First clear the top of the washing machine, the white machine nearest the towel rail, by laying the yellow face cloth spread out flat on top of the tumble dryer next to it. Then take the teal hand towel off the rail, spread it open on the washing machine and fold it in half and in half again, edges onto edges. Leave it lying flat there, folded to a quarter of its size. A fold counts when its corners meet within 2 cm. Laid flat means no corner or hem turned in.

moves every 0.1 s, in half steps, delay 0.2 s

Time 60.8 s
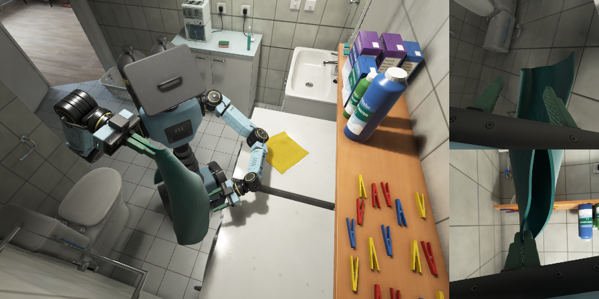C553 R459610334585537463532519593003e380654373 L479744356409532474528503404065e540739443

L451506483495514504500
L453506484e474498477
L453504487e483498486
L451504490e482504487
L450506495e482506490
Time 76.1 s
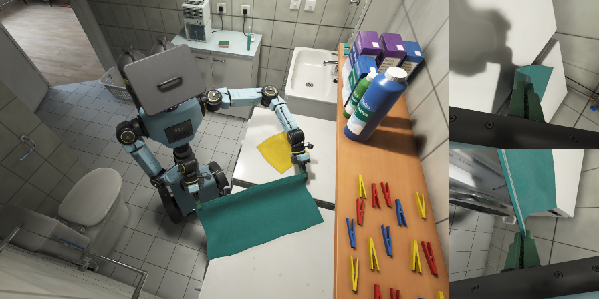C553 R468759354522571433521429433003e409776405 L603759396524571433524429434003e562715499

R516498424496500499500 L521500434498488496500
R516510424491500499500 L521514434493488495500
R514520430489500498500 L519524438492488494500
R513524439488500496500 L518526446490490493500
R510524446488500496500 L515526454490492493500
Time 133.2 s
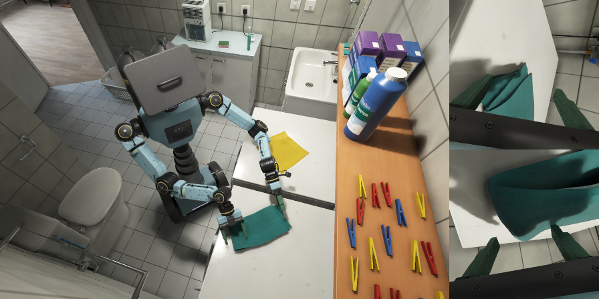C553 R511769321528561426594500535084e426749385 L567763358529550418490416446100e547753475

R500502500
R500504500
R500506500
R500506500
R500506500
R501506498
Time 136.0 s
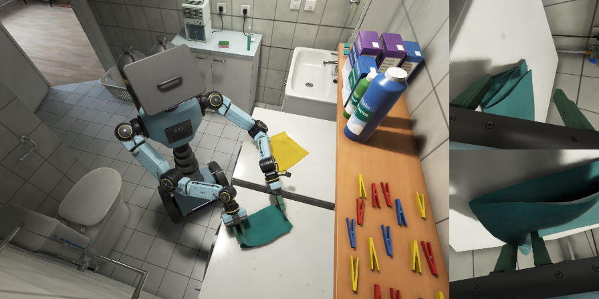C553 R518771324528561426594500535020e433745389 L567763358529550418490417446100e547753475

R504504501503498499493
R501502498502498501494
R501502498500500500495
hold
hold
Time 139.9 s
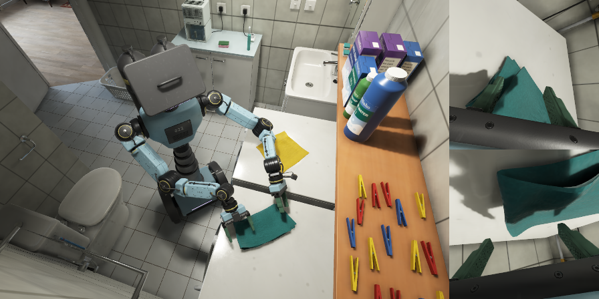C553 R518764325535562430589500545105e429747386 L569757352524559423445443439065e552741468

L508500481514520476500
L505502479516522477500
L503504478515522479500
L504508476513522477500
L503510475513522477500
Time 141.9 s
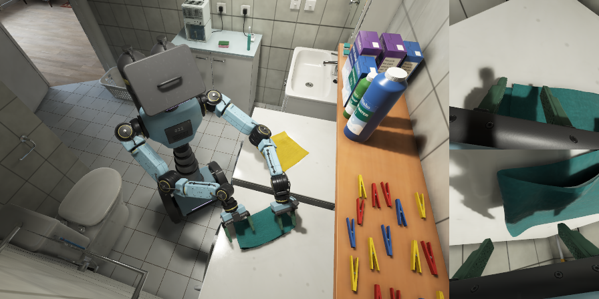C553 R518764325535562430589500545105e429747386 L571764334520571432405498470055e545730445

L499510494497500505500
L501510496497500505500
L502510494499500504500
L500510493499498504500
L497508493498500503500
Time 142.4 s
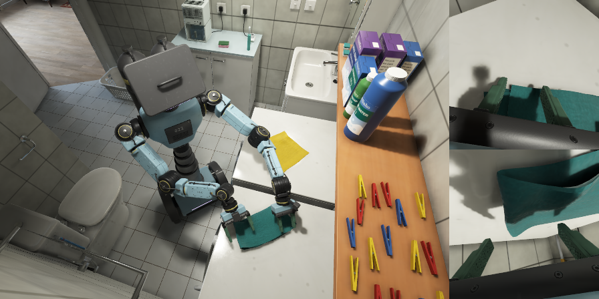C553 R518764325535562430589500545105e429747386 L571767333517571431405493470055e543731443

L501510496498500503500
L502510494499500504500
L501508496499500504500
L499504497
hold
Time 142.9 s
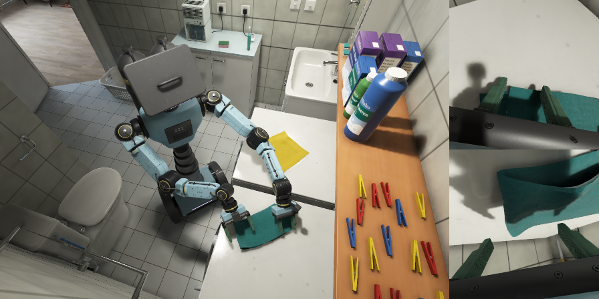C553 R518764325535562430589500545105e429747386 L571769331514570430405489470055e542731441

L498502499
hold
L500502500
hold
L500502500
L500502500
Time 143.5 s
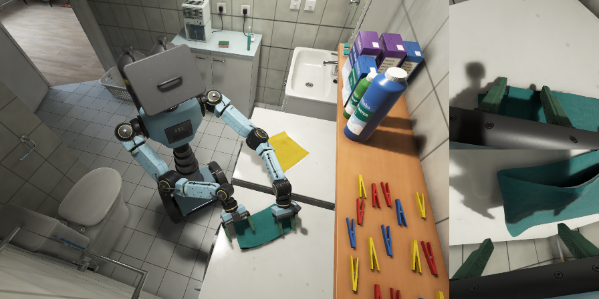C553 R518764325535562430589500545105e429747386 L571770331514570430405489470055e541732441

L500504500
hold
L500502500
L500502500
hold
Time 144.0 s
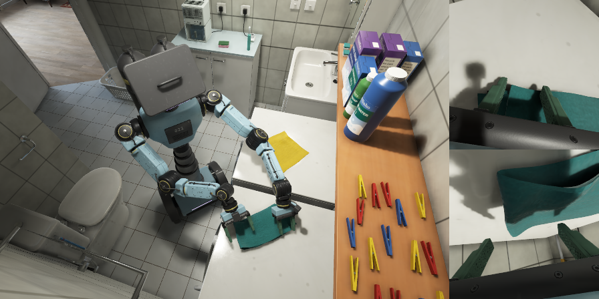C553 R518764325535562430589500545105e429747386 L571771331514570430405489470055e541732441

L500502500
L500502500
L500504500
hold
hold
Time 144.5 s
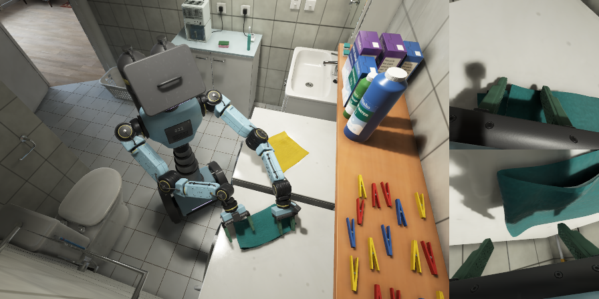C553 R518764325535562430589500545105e429747386 L571771331514570430405489470055e541732441

L500502500
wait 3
L498500499502500494496
L497498498504500488490
L494496498505500486500
L496496499505500486495
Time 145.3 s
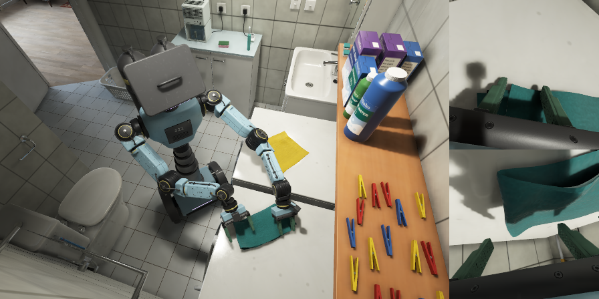C553 R518764325535562430589500545105e429747386 L571772331516570431405492470049e541732440

L495498497505500486500
L495498497505500486495
L492498497505500489500
L494500498504500491500
hold
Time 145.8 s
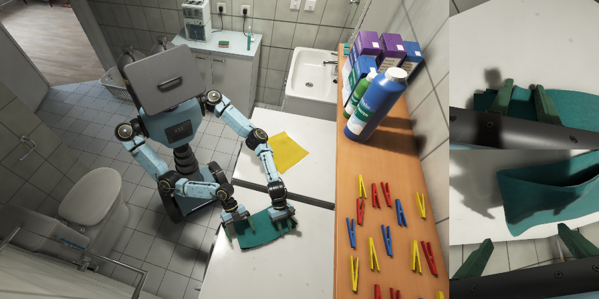C553 R518764325535562430589500545105e429747386 L569771330524570433405504470035e540732440

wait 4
L498502499
hold
hold
hold
L497502501500502500494
L496502499500502500490
L494500498
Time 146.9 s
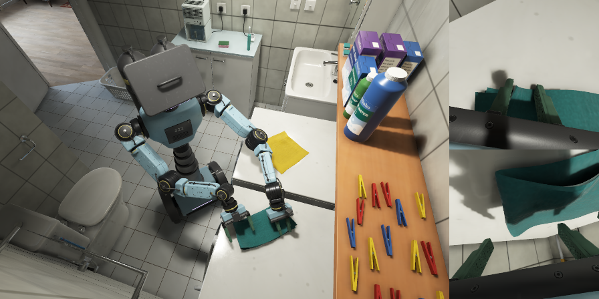C553 R518764325535562430589500545105e429747386 L568771330527570434405509470035e540732439

L494500498500500500492
L494500498
L497502498500500500494
L495502497
L494500498500500500493
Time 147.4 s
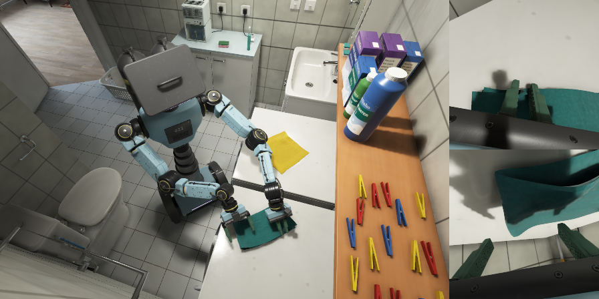C553 R518764325535562430589500545105e429747386 L567771330527570434405509470014e540732439

L494498498500500500493
hold
hold
hold
hold
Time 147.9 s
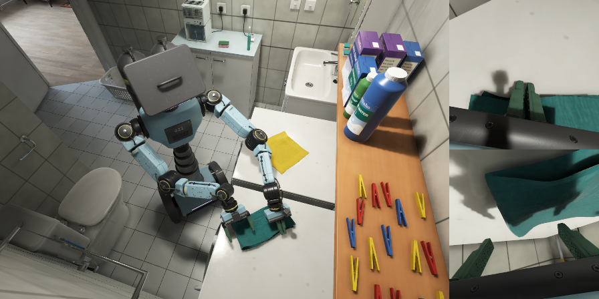C553 R518764325535562430589500545105e429747386 L566771329527570434405509470005e540732439

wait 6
L502498501
L505494503
L510492507501498503500
L513490509499498504500
L518492510498500506500
L519494508498500506500
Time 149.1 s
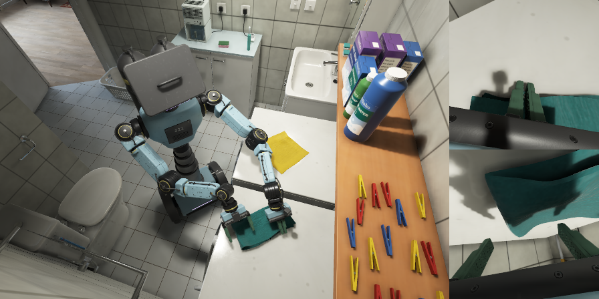C553 R518764325535562430589500545105e429747386 L567769330526571434405508470005e541731440

L519496508498500506500
L519496508498500506500
L522498510498500506500
L523498509498500506500
L520500506
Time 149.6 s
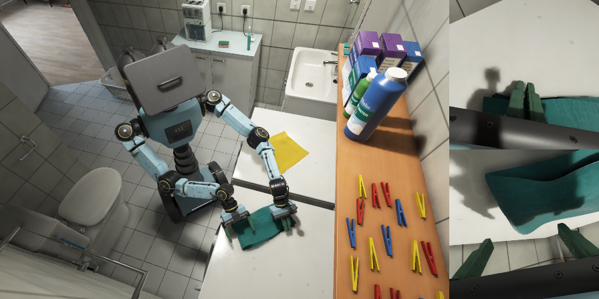C553 R518764325535562430589500545105e429747386 L572768332523571433405502470005e542731442

L514500505498500503500
L508500503
hold
hold
hold
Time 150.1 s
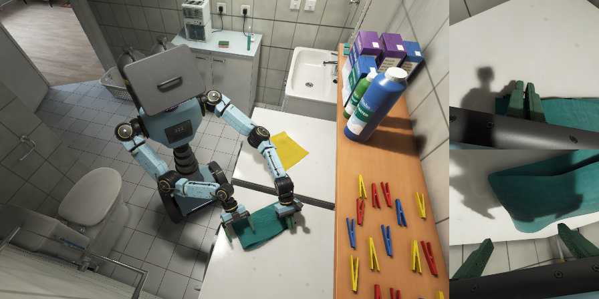C553 R518764325535562430589500545105e429747386 L576768334520571432405498470005e543730443

hold
hold
L500498500
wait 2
L500500500
hold
L500502500501500498500
L501506498502500497500
L502508497503500495500
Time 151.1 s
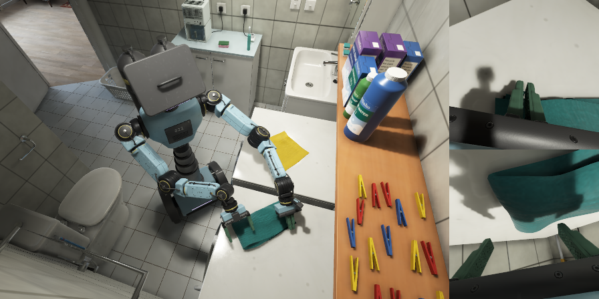C553 R518764325535562430589500545105e429747386 L576768334521571432405499470005e543730442

L502506497503500492500
L507504500503500492513
L509502504503500492500
L514498505501500491526
L514498505501500491500
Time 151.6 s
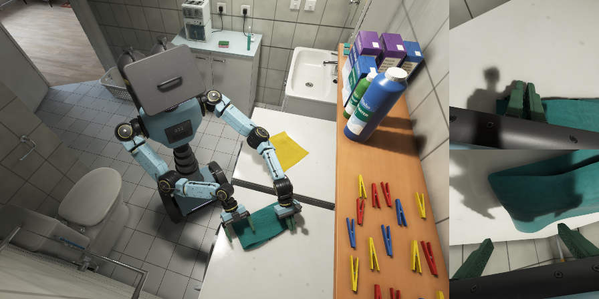C553 R518764325535562430589500545105e429747386 L578769334525571434405506470018e542730441

L515498506503500492514
L515498506505500493500
L515496506503500495514
L514496505501500496500e506488502
L512498504e506488502
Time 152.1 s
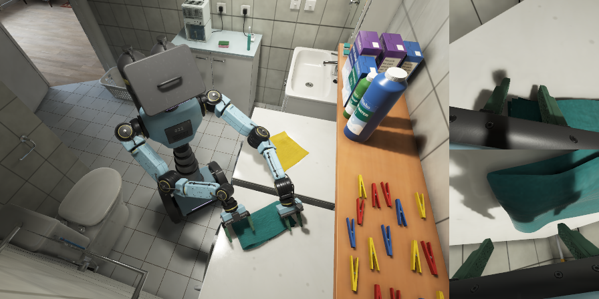C553 R518764325535562430589500545105e429747386 L581768335530571436405513470059e543729441

hold
hold
hold
hold
L491498499499498504540
L482494497497498508540
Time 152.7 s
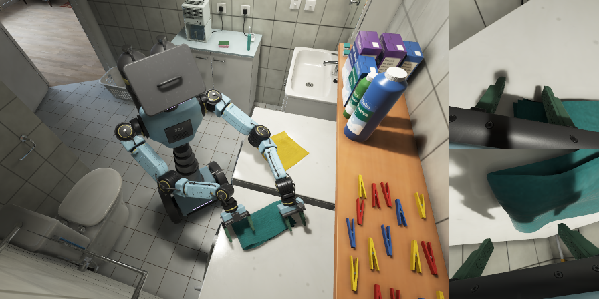C553 R518764325535562430589500545105e429747386 L583768335531570436406514470060e543728442

L475492497495496514540
L470494498494496520532
L471496500492494522500
L476498500494494520500
L480500501494496515500
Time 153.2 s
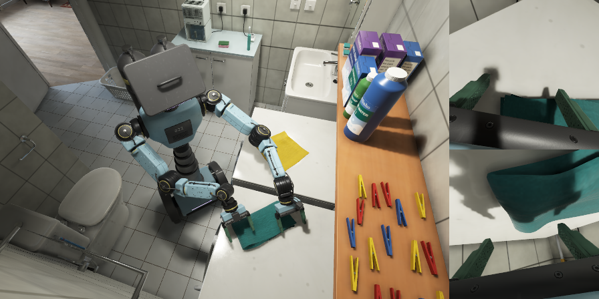C553 R518764325535562430589500545105e429747386 L576766335523571434406499466110e545729444

L484502501495496514500
L487506501496496512500
L490510500498496511500
L493510503497498508500
L496508502497498508500
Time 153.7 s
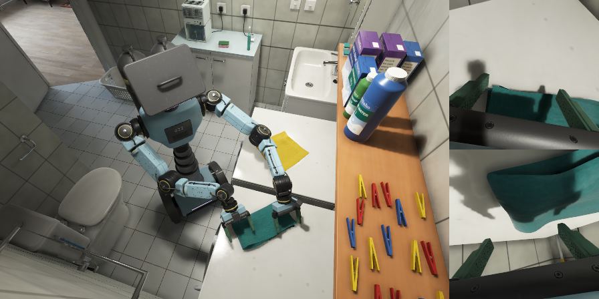C553 R518764325535562430589500545105e429747386 L572768335517571432408486462110e545731445

hold
hold
hold
L500502500
hold
L498504499
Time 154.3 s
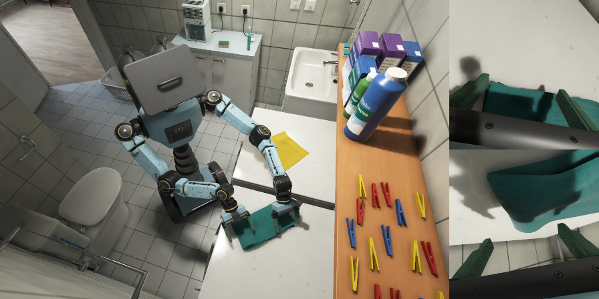C553 R518764325535562430589500545105e429747386 L572769335515571431409482462110e545732446

hold
L498504499
L500504500
L499504502
hold
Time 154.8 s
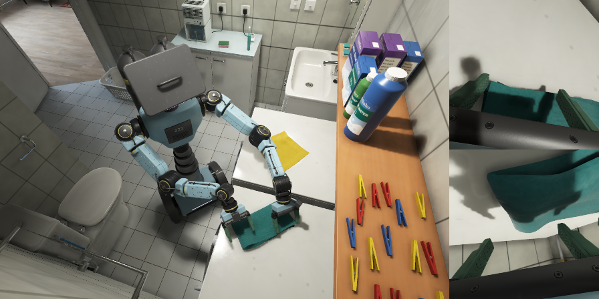C553 R518764325535562430589500545105e429747386 L571769335515571431409482462110e545732446

L498504499
L498504499
L498504499
L500504500
hold
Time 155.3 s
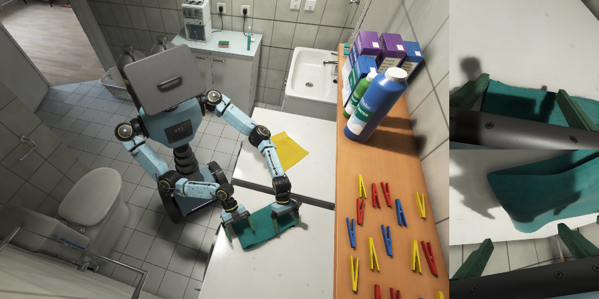C553 R518764325535562430589500545105e429747386 L571770335515571431409482462110e545732446

L497504501
hold
L500504500
L500504500
L498504499
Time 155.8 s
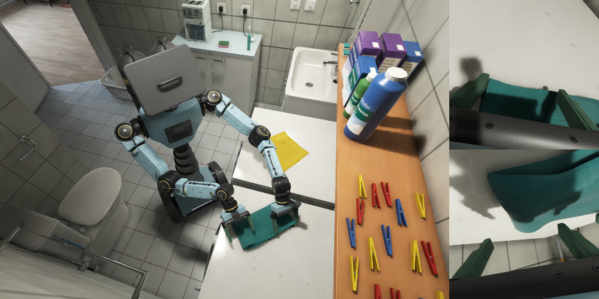C553 R518764325535562430589500545105e429747386 L571771335515571431409482462110e545733446

L500500500
hold
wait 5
L500502500
L501502496
L502502494
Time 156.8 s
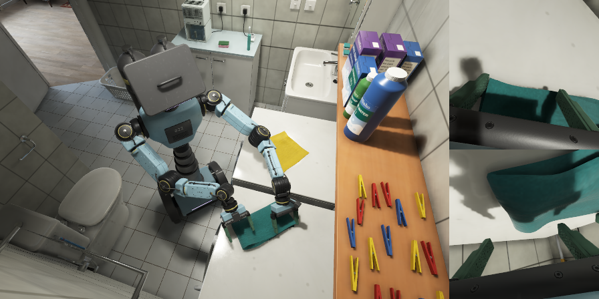C553 R518764325535562430589500545105e429747386 L571771335515571431409482462110e545733446

L500502493
L502502494
L503502492
L503500492
L501500491
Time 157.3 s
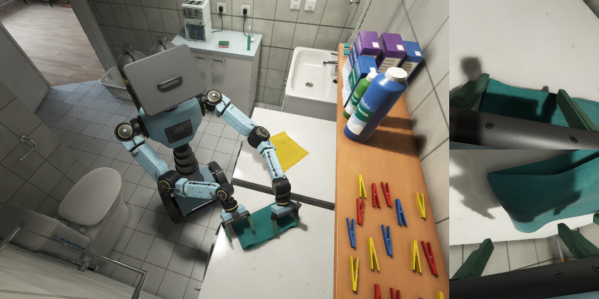C553 R518764325535562430589500545105e429747386 L571771334515571431409482462110e543732443

L501502491
hold
hold
hold
R511500512500496500460
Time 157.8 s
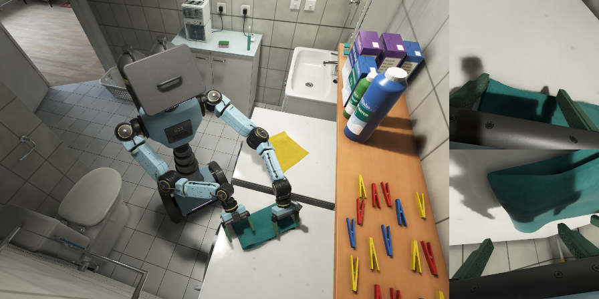C553 R518764325535562430589500545105e429747386 L572771332515571431409482462110e542732442

R523500526502490501460
R536502539502484501463
R541502546502482501500
R540504547502480501500
R538504541502480501500
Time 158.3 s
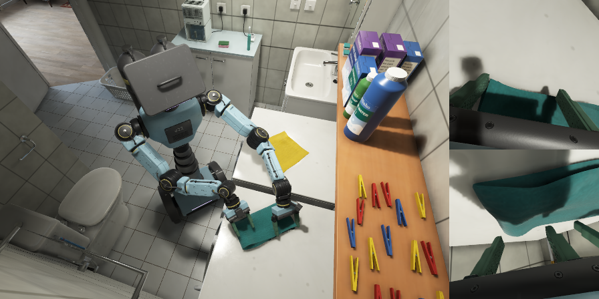C553 R525764333542563434584500554060e431747389 L572771332515571431409482462110e542732442

R531506533503478502500
R525506524502480501500
R517512514503486499500
R512518511503492499500
R507518505500496500500
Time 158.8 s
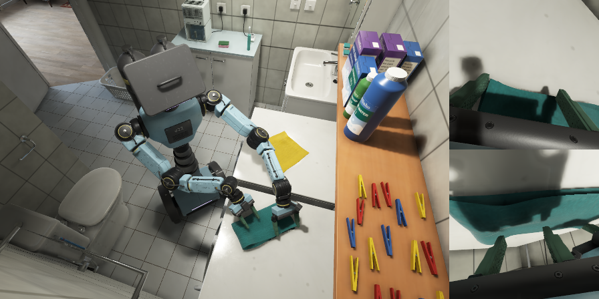C553 R532766341552564443574500568060e433746391 L572771332515571431409482462110e542732442

R503514502
R500508500
R500504500
hold
hold
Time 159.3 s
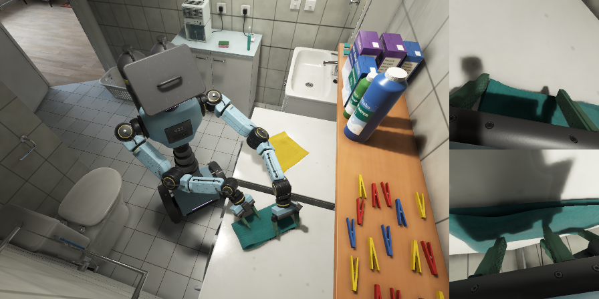C553 R533769342553564444572500569060e433747391 L572771332515571431409482462110e542732442

hold
R500502500
R500504500
R500506500
hold
R501504498
R501506498
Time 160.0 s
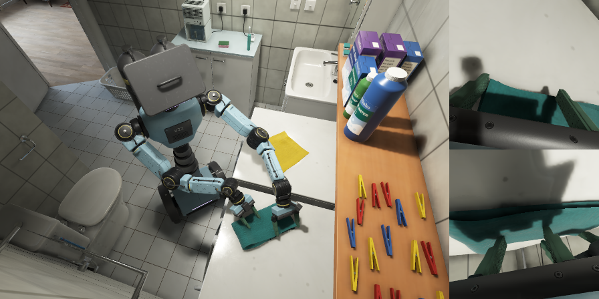C553 R533770342553564444572500569060e433748392 L572771332515571431409482462110e542732442

R500506500
R500506500
R500506500
R500506500
R500508500
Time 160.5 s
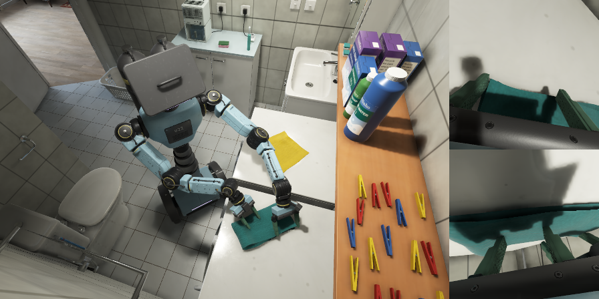C553 R533771342553564444572500569060e433748392 L572771332515571431409482462110e542732442

R500510500
R500500500500500500500
hold
R500502500502500501500
hold
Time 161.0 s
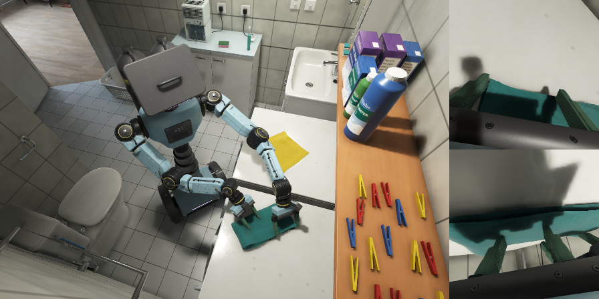C553 R533771342553564444572500569060e433748392 L572771332515571431409482462110e542732442

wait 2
R500504500 L501500496
L500500493
R500506500 L500500490
L500502490
R500504500 L500502490
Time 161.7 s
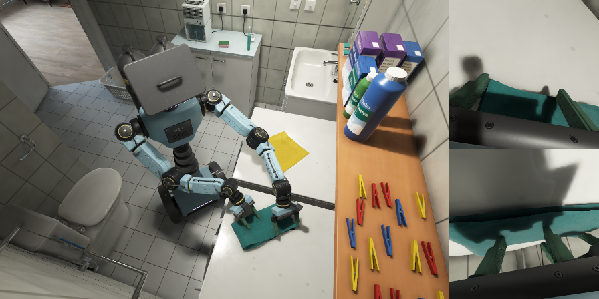C553 R533771342553564444572500569060e433748392 L572771331515571431409482462110e541731440

L500502490
L500502490
L500502490
hold
hold
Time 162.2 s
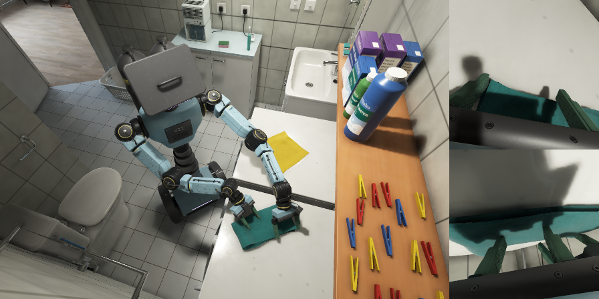C553 R533771342553564444572500569060e433748392 L572771329515571431409482462110e538730437

L501500498
hold
hold
L500502500
hold
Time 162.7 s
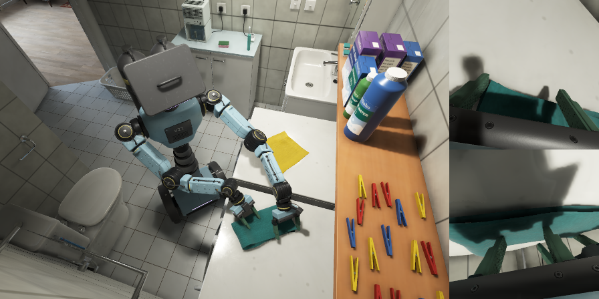C553 R533771342553564444572500569060e433748392 L572771328515571431409482462110e538730436

L499502497
L500502493
L500502490
L500502490
L498504489
L498502489e491482482
L501500491500500500500e495478489
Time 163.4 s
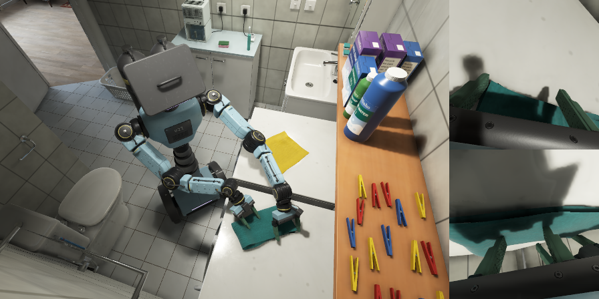C553 R533771342553564444572500569060e433748392 L571771326515571431409482462110e535728433

hold
hold
hold
L502498501
L502492501
